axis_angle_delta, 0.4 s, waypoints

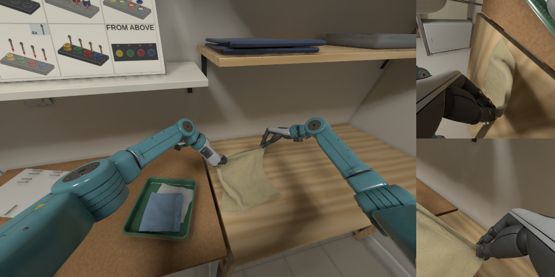R 603 -387 151, 8 38 -92, 95 26 19, 0, tips 15 45 125, 22 52 126, 2 46 125. L 566 -160 151, 46 -61 -64, 88 37 29, 0, tips 13 -42 125, 21 -50 126, 3 -50 125. Base. Head -12 38. Camera 162 -18 592, 77 -16 -62, -21 -98 0

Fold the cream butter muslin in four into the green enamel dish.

right position: 0.6 -0.1 0.1; rotation: 0.01 -0.72 -0.69 0.6; thumb: 0.4 3.3 -1.6; index: -0.4 -2.4 -1.2; middle: 0.2 -0.9 -0.5
left position: 0.6 0.0 0.3; rotation: 0.00 0.00 1.00 1.0; thumb: 0.6 -3.3 -1.6; index: -0.3 2.2 -1.1; middle: 0.1 1.1 -0.6
base: 0.0 0.0 0.0
head: -0.1 0.0
